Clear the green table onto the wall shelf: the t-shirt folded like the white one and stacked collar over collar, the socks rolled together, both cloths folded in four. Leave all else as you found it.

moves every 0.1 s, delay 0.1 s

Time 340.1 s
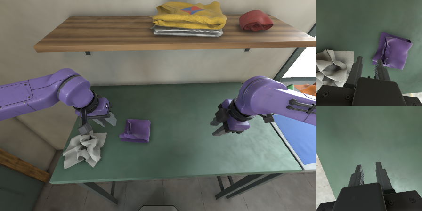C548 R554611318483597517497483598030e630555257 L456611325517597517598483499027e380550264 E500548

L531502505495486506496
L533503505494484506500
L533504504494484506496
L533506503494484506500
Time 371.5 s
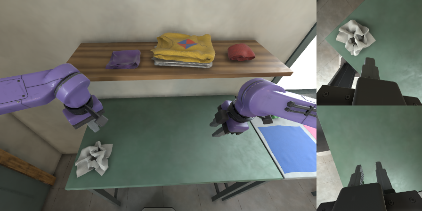C548 R555613318483597517497483598030e630555257 L445607316493599508572500569000e382543262 E500548

R500531500e500531500 L500531500e500531500
R500530500e500531499 L500530500e500531500
R500531500e500532499 L500531500e500531500
R500530500e500532499 L500531500e500531500
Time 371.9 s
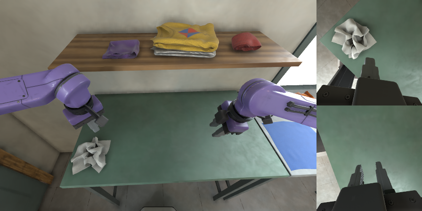C548 R555613318483597517497483598030e630556257 L445607316493599508572500569000e382544262 E500548

R500531500e500532500 L500531500e500532500
R500529500e500531499 L500529500e500531500
R500525500e500530499 L500525499e500530499
R500519500e500524499 L500519499e500524499
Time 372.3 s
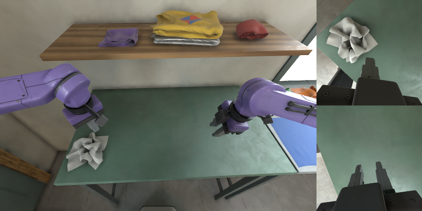C549 R555612318483597517497483598030e630556257 L445607316493599507572500569000e382544262 E500548

R499513500 L500512499
hold
R500503500 L500503500
hold
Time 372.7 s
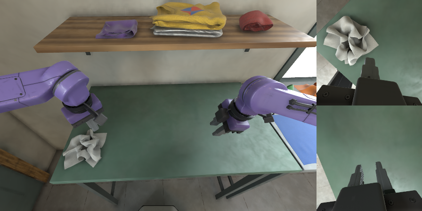C548 R554611318483597517497483598030e630556257 L445606316493599508572500569000e382544262 E500548

hold
hold
L499511504499499499500
L498521508497498498500
L497530511496497497500
